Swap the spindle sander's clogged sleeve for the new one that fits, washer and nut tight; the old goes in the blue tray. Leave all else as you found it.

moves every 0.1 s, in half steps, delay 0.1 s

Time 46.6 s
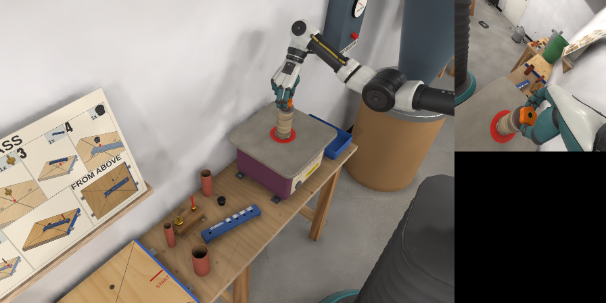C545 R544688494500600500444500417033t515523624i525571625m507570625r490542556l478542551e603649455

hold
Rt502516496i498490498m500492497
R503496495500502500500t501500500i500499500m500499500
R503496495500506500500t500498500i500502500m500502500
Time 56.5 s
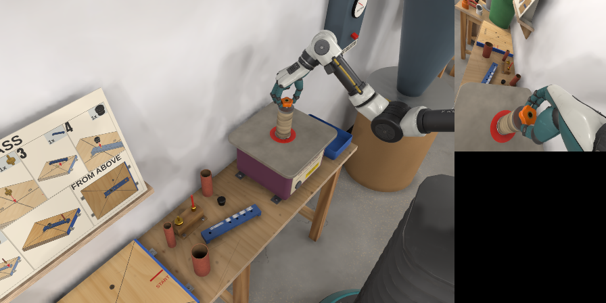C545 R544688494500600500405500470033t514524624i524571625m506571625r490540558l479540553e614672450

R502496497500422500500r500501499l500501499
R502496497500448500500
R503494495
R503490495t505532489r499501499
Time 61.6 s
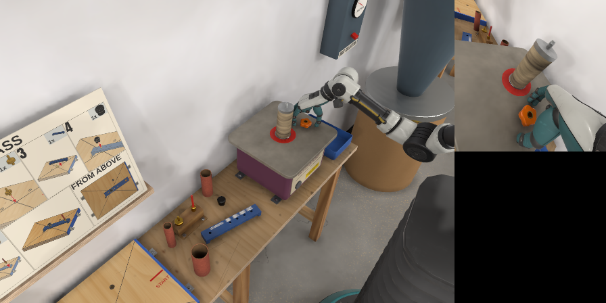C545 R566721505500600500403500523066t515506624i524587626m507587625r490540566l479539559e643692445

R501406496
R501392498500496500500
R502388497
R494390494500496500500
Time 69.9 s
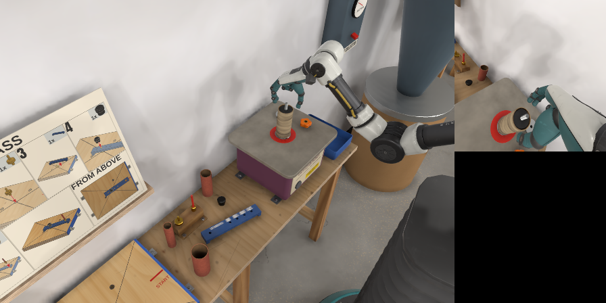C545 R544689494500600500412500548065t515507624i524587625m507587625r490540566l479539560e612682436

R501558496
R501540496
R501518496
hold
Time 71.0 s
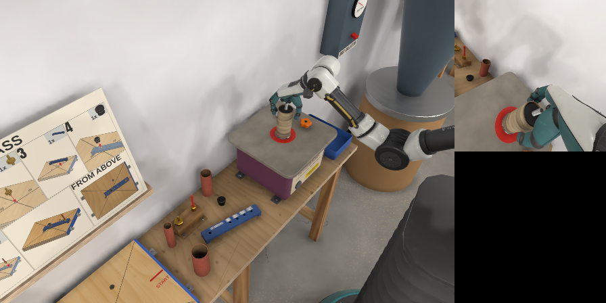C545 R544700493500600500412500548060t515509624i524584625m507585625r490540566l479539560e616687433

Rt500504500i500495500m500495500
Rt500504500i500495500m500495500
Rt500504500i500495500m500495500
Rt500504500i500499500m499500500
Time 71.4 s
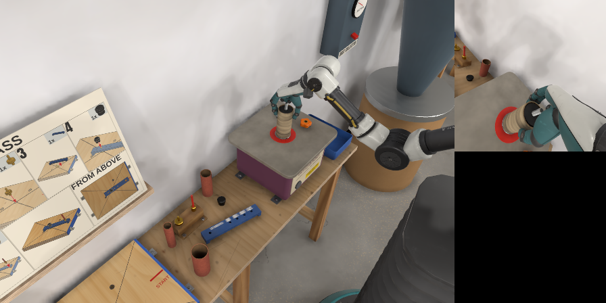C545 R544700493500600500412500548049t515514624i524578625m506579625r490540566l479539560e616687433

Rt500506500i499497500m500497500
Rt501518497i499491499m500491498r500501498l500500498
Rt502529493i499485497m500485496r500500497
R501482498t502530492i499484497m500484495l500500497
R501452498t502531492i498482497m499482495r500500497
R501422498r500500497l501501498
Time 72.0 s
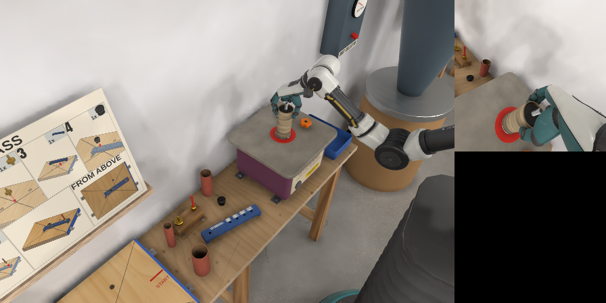C545 R544698494500600499412500548045t515518624i524577625m506578625r490540563l479539557e615687434

R501404496l501501498
R502398497t502531491m500484495r500500497l501501498
R502396497
R504396498r500501497l500500498
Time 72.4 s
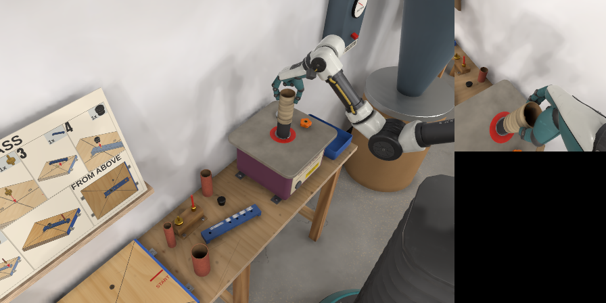C545 R544681494500600500412500548044t515517624i524576626m506577625r490540560l479540554e610680437

R506394499
R523416513r500501498l500500498
R552454537500502500500
R575500557500504500500
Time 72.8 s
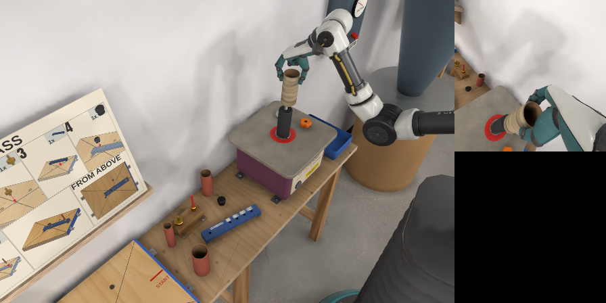C545 R547664495500600500412500548044t515517624i524576626m506577625r490541557l479541552e605671442

R582540562500506500500r499501499l500501499
R577566558
R571576552500504500500
R566578549
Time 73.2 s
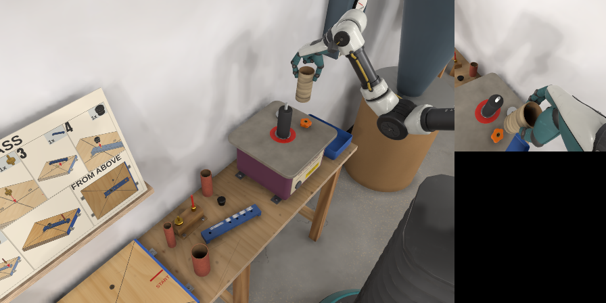C545 R562672508500600500414500550044t515517624i524576626m506577625r490542556l478541551e621675453

R565578546500504500500
R567580547
R566580549500504500500
R566580549
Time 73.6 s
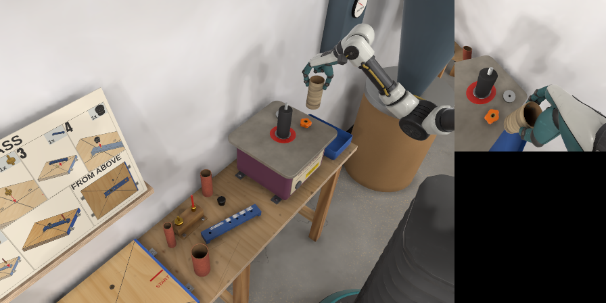C545 R575689518500600499415501552044t515517624i524576626m506577625r490542556l478542551e641681458

R568580550502504501500
R566582549
R561588546502504501500
R549592535
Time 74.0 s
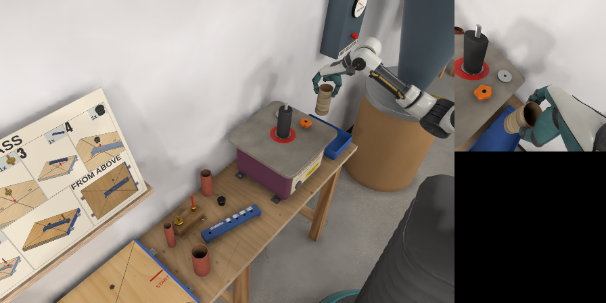C545 R588705528500600500416500554044t515517624i524576626m506577625r490542556l478542551e658682460

R535598523500502500500
R518588512
R508566503
R501538498
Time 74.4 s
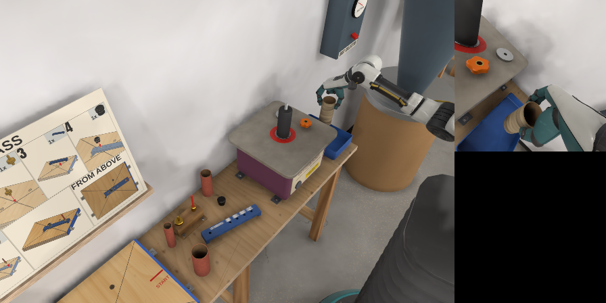C545 R594724533500600499416500555044t515517624i524576626m506577625r490542556l478542551e663684458

R499520497
R499510497
R499504497
hold
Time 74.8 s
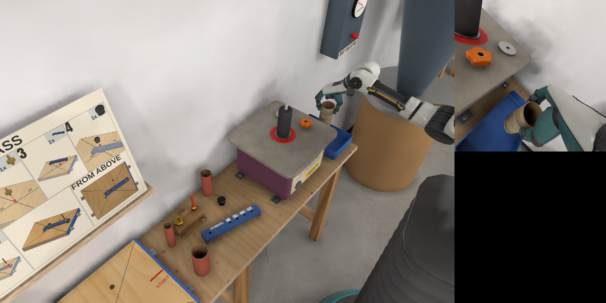C545 R594729533500600499416500555044t515517624i524576626m506577625r490542556l478542551e662685456

hold
hold
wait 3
R502524497
R501552498
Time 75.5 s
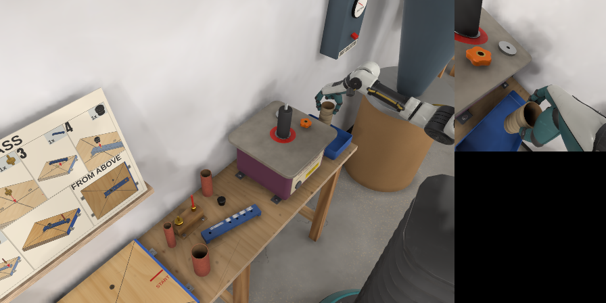C545 R594729533500600500416500555044t515517624i524576626m506577625r490542556l478542551e662685456

R501572496
R498568496
R499554497
R499538497
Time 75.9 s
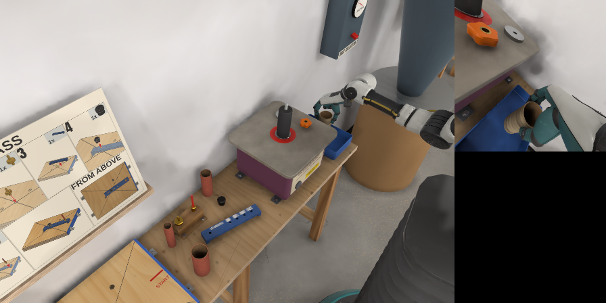C545 R594743533500600499416500555044t515517624i524576626m506577625r490542556l478542551e658688454

R499522497
R501518496
hold
hold
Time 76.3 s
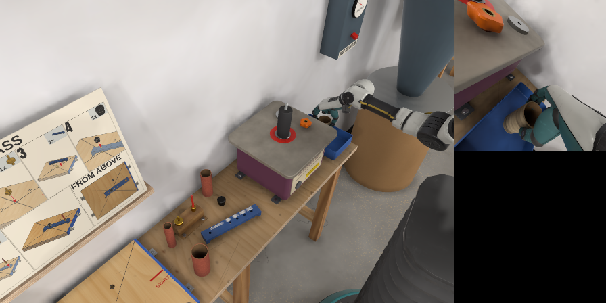C545 R594748533499600500416500555044t515517624i524576626m506577625r490542556l478542551e655688453

hold
Rt502524494i498487497m500488497r500501500
Rt500508499i499496499m500496499
Rt500499500i500501500m500501500r500499500
Rt500497500i500503500m500503500r500499500
R502502497t500496500i500505500m500505500
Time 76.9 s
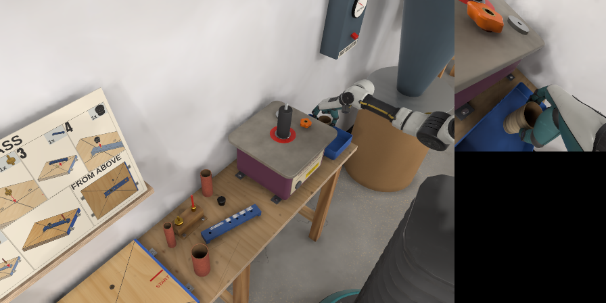C545 R594748533499600500416500555048t515515624i524577625m506578625r490542556l478542551e655688453

Rt500489500i500511500m500512500r500500503l500499501
Rt500491500m500510500r500499504l501498505
Rt500495500i500505500m500504500r500499508l500499504
Rl500499503
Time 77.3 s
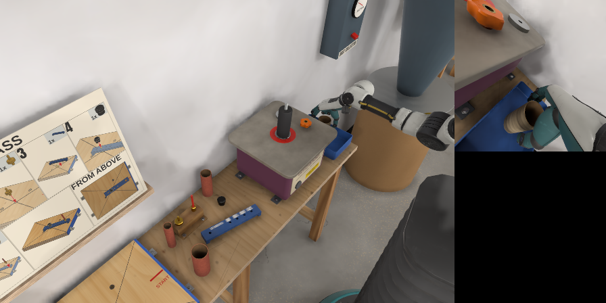C545 R594748533500600500416500555068t515505624i524588626m506589625r490541560l479540554e655688453

Rt500501500i500499500l500500502
Rr500500502
Rl500500502
R499490497r500500501
R499468497l500500502
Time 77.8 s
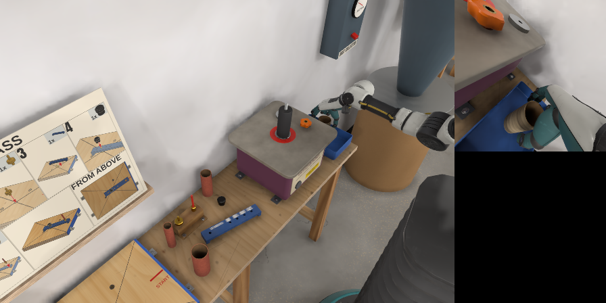C545 R594748533500600500416500555066t514506624i524587626m506587625r490540565l478540557e655688453

R502444497
R501424496l501500501
R498416492
R493402486500498500500
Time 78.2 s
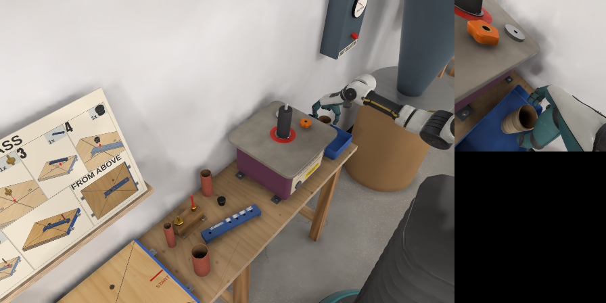C545 R594740533500600500416500555066t514506624i524587626m506587625r490540566l478540559e659688454

R488390478500494500500
R485380476
R485378476500494500500
R485378476500494500500
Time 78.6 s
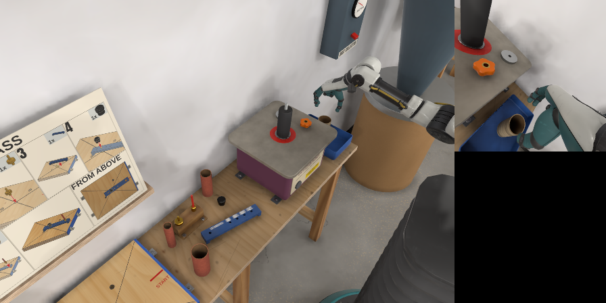C545 R592720530500600500415500553066t514506624i524587626m506587625r490540566l479540559e664684457

R483378474497494501500
R483378474497494501500
R479380469500494500500
R467406449500490500500
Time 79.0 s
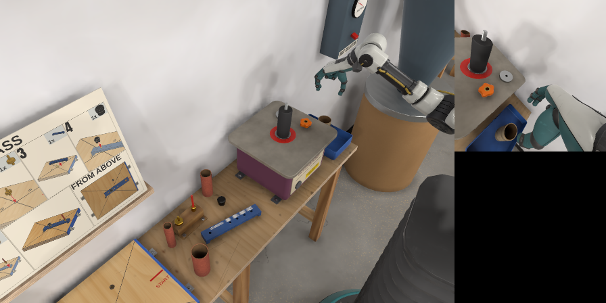C545 R589696525499600500413500550066t514506624i524587626m506587625r490540566l479540559e663678462

R451436426500486500500
R437468410498484499500
R431486401500484500500
R428494399500484500500
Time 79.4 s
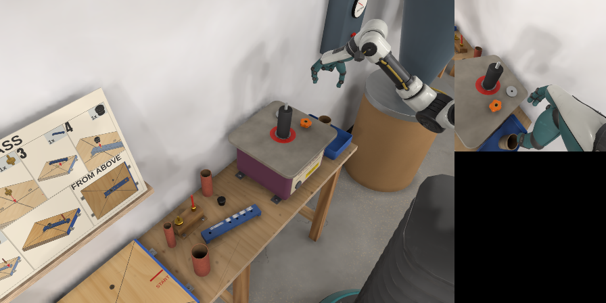C545 R580683513499600500409499542066t514506624i524587626m506587625r490540566l479540559e653679461

R429496397500484500500
R429496397500484500500
R431496398500484500500
R429496397500484500500
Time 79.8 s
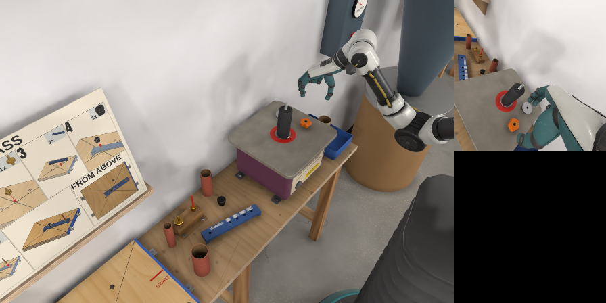C545 R566683493499600500405499533066t514506624i524587626m506587625r490540566l479540559e634687449

R429496397500482500500
R432496400498484499500
R438496406500484500500
R448496422500488500500
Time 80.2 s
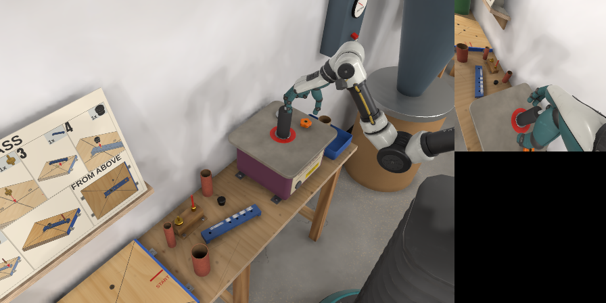C545 R552682474499600500402499522066t514506624i524587626m506587625r490540566l479540559e615689430

R461496440501490498500
R479496467
R493496486500498500500
hold
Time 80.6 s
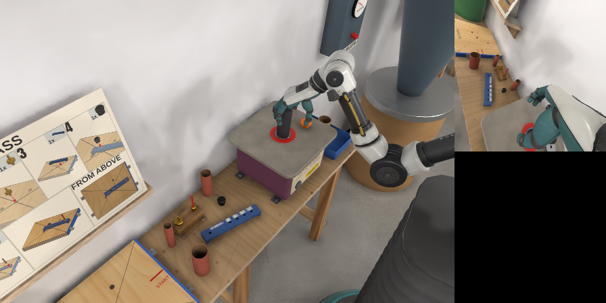C545 R544682462500600500401500515066t514506624i524587626m506587625r490540566l479540559e606686417

hold
B500501503
B502503513
B505506527
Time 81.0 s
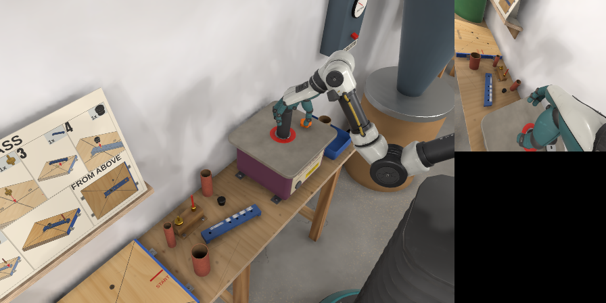C545 R543682462500600500401500515066t514506624i524587626m506587625r490540566l479540559e606686417

B508508541
B510511553
B512513563
B513515570
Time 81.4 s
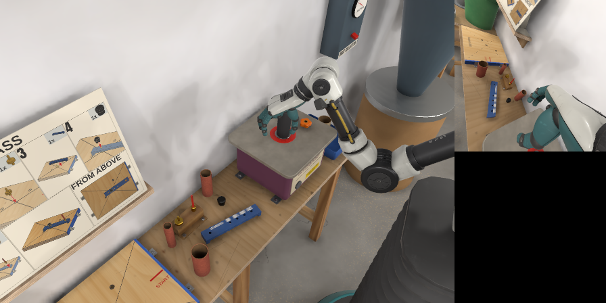C545 R528682449499600500400499503066t514506624i524587626m506587625r490540566l479540559e595686412

B513516575
B513517576
R503496495 B513516574
B513514568
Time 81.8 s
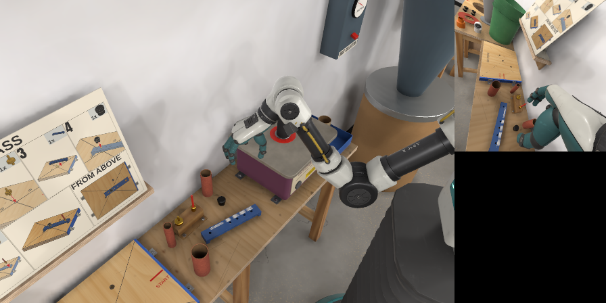C545 R503682421500600500402500482066t514506624i524587626m506587625r490540566l479540559e576686399

B511513561
B509511550
B507508538
B505504524
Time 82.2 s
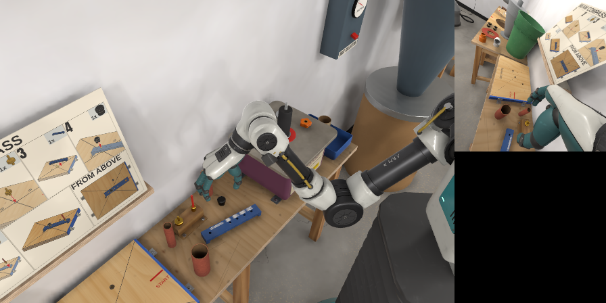C545 R487682394500600500406500465066t514506624i524587626m506587625r490540566l479540559e563687385

hold
hold
hold
hold
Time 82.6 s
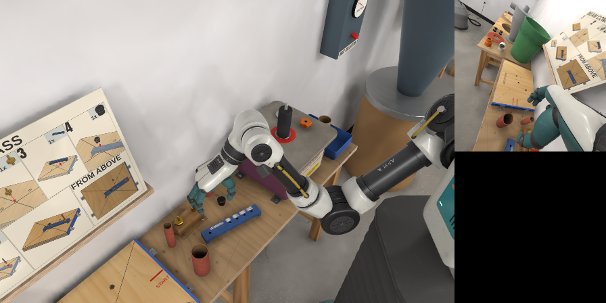C545 R484682387500600500408500461066t514506624i524587626m506587625r490540566l479540559e561687382

hold
hold
hold
hold
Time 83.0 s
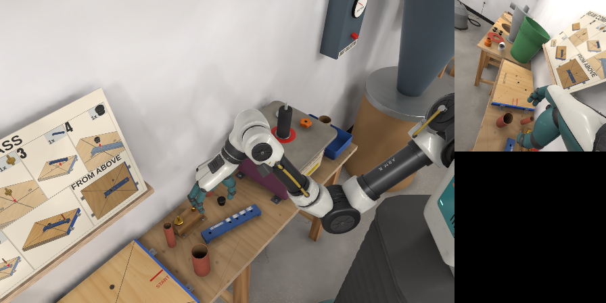C545 R484682387500600500408500461066t514506624i524587626m506587625r490540566l479540559e560686382

hold
R481516497
R457536493500498500500
R436558491
